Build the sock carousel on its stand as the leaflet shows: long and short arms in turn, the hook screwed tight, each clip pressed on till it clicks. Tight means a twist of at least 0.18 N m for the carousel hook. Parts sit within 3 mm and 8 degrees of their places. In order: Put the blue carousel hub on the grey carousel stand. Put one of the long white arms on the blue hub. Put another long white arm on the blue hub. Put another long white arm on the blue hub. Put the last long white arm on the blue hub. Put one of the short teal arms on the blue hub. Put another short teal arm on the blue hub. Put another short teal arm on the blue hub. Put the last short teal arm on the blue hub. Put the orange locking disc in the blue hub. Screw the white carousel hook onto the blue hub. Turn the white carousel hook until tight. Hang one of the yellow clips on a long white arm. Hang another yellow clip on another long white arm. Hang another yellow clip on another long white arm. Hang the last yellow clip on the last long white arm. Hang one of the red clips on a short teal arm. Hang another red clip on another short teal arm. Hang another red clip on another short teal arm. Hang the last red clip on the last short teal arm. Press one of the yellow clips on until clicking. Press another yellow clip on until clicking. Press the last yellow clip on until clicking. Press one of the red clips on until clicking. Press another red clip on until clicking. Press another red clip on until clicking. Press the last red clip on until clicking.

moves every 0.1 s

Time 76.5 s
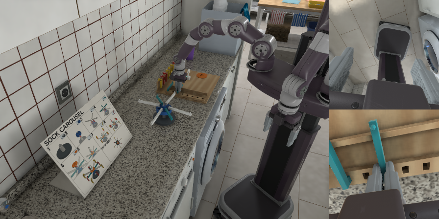C537 R523736623500600499592500461008e560624601 L612677445500600500439500579094e649565467

R501485500
R501472499
R500461495500496500500
R497455489500489499500
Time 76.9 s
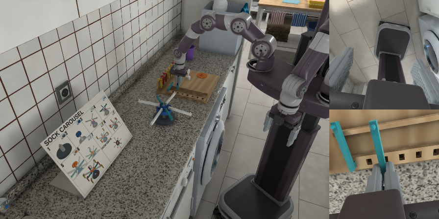C537 R523723622499600500594501465008e561614600 L612677445501600500439500579094e649565467

R490456475500476499500
R483461462499464499500
R479472454499456499500
R478483451499453500500
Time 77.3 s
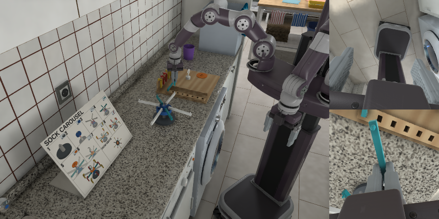C537 R514708605500600500598500521008e560602589 L612677445501600500439500579094e649565467

R477490450499452500500
R478495450499451500500
R478498450499451500500
R478499450499452501500
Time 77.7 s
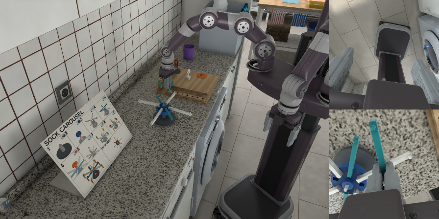C537 R504707584501600500558499581008e555603576 L612677445500600500439500579094e649565468

R478500449499452501500
R478499450500452501500
R479501452500454500500
R480504456499457500500
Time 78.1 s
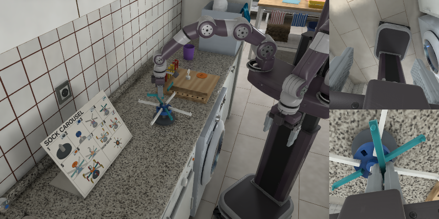C537 R494707562502600501491499600008e550609563 L612677445500600500439500579094e649565468

R485511466499467501500
R491518477499478501500
R496518488499488501500
R500512496
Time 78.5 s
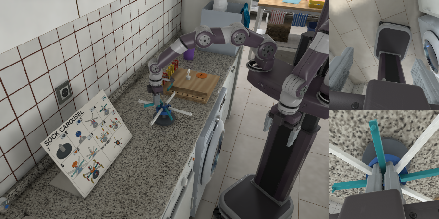C537 R489714554501600500463500593008e547619557 L612677445500600500439500579094e649565468

R502506500
hold
hold
hold
R501499499
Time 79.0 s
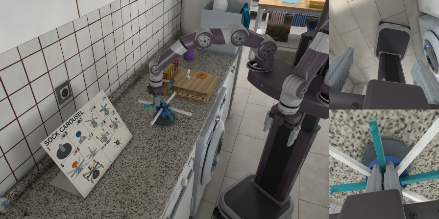C537 R490715554501600500463500593008e547620557 L612677445500600500439500579094e649565468

R502501499501501500500
R502502499
R502503499
R502504499
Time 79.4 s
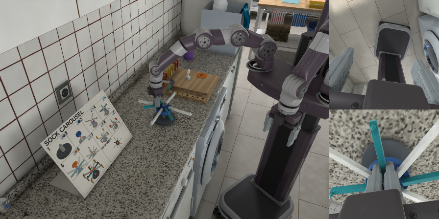C537 R490717554501600501464499593008e547621557 L612677445500600500439500579094e649565468

R502505500
R501504500
R501504500
R501504500
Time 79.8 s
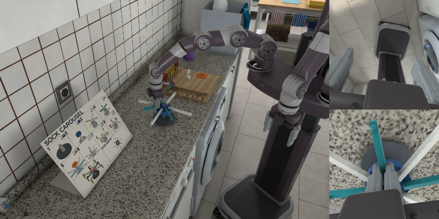C537 R490719554501600501464499593008e547623557 L612677445500600500439500579094e649565468

R502504500
R502504500
R502504500
hold
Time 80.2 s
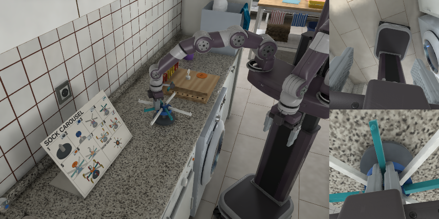C537 R490722554501600501464499593008e547625557 L612677445500600500439500579094e649565468

hold
R501499500500500500510
R501499500500500500509
hold
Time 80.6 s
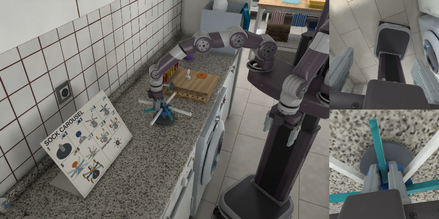C537 R490722554501600501464499593017e546625557 L612677445500600500439500579094e649565468

R502499499
R502498499
R502489500
R502477501500501500500
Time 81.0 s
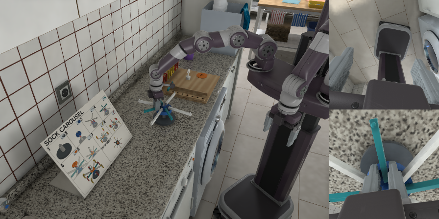C537 R490720554501600501464499593017e547624557 L612677445501600500439500579094e649565468

R504474510500509500500
R507478524500521500500
R510486538500533500500
R512494547500542500500
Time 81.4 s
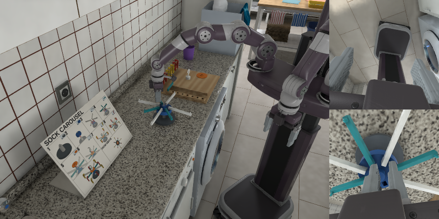C537 R492712564500600501494499600017e549614563 L612677445500600500439500579094e649565468

R513498551500546500500
R514499552500547500500
R514499552500547500500
R513498552500546500500
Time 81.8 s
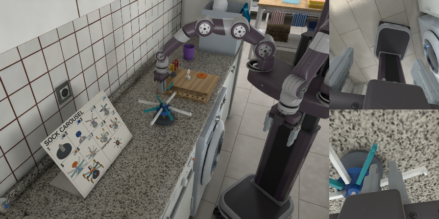C537 R497712587500600499561500579017e551611576 L612677445500600500439500579094e649565468

R514499552500546500500
R514500553501546500500
R514502553501546499500
R513506552500547499500
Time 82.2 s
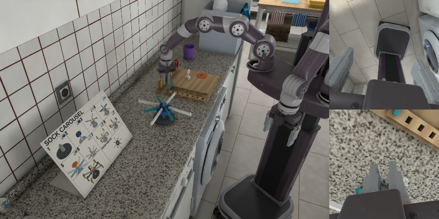C537 R503712610500600499598500520017e555613590 L612677445500600500439500579094e649565468

R512515548501543500500
R511525542501537500500
R508530529501526501500
R505531515501513501500
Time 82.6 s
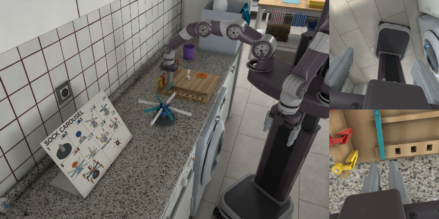C537 R508722628500600499593499464017e557624600 L612677445500600500439500579094e649565467

R502525505501505500500
R501516500
R501507499
R501502499501499501500
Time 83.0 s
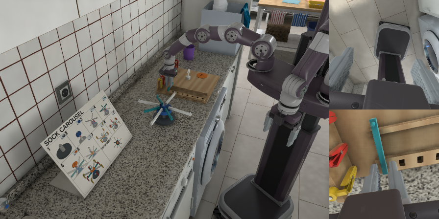C537 R508730630501600499592499460017e556632601 L612677445500600500439500579094e649565467

hold
hold
R501502500
R500506501
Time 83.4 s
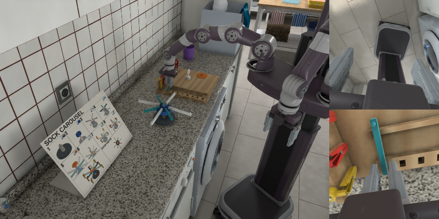C537 R508731630500600500592500460017e556632601 L612677445500600500439500579094e649565467

R500510501
R501512500
R502507500
R501501500
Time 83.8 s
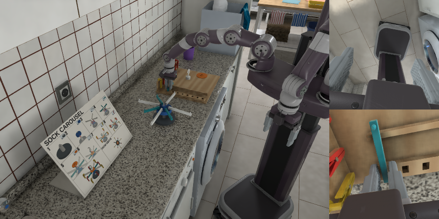C537 R508736630500600500592500461017e556637601 L612677445500600500439500579094e649565467

hold
R502499499
R502499499500500501483
hold
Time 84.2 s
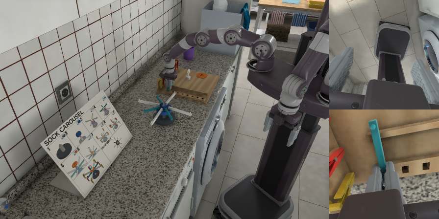C537 R508736630499600500592501461008e556637601 L612677445500600500439500579094e649565467

R501498500500500500500
hold
R501496500
R502485500
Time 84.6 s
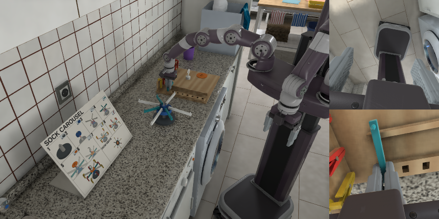C537 R508735630500600500592500461008e556637601 L612677445501600500439500579094e649565467

R502472499
R502461495500501500500
R502456488500504500500
R503456474499509499500
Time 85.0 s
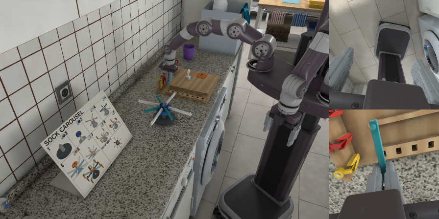C537 R508718626499600501590502456008e557621600 L612677445501600500439500579094e649565467

R504460460499513499500
R504470449499517499500
R504480442499519499500
R505489439499520499500
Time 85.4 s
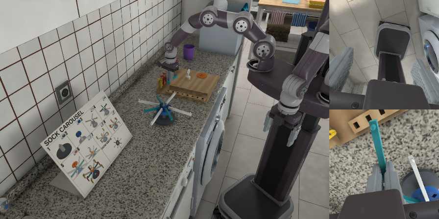C537 R509707603499600501576501435008e558605587 L612677445501600500439500579094e649565467

R505494439499521499500
R505497439499521499500
R505499439499521500500
R504501441499520500500
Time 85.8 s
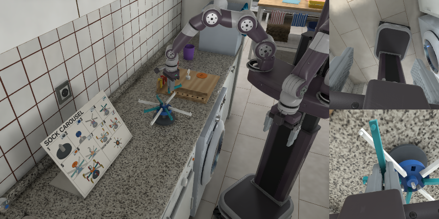C537 R510707577499600501551501414008e558599572 L612677445501600500439500579094e649565468

R504503447499517500500
R504511461499513500500
R503518476499508500500
R502517489499504500500
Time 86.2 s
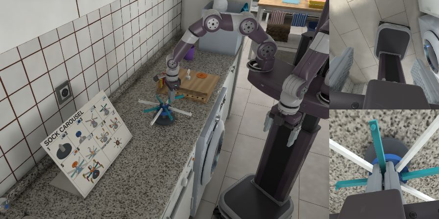C537 R510712562500600500536500407008e556602562 L612677445500600500439500579094e649565468

R501511497
R502505499
R502501500
hold
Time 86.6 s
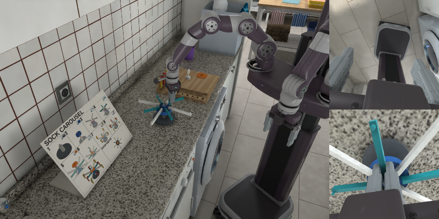C537 R510715562500600500536500407008e555604562 L612677445500600500439500579094e649565468

hold
hold
R501501499501500500500
R500503499
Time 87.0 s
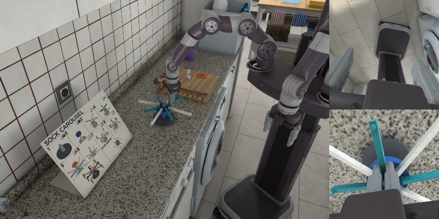C537 R510716562500600500536500407008e555604561 L612677445500600500439500579094e649565468

R500504499
R501504500
R501504500
R502504500
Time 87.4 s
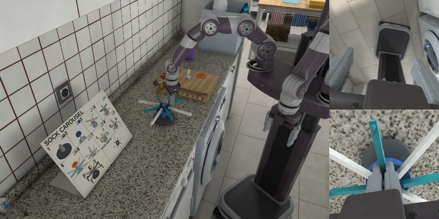C537 R510718562500600500536500407008e554606561 L612677445500600500439500579094e649565468

R502505500
R501505500
R501504500
R501504500
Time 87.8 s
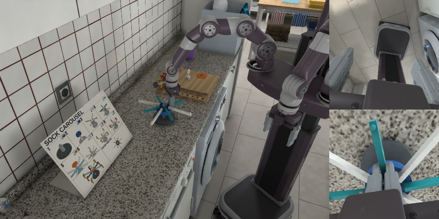C537 R510721562500600500536500407008e553608561 L612677445500600500439500579094e649565468

R502504500
R502503500
hold
hold
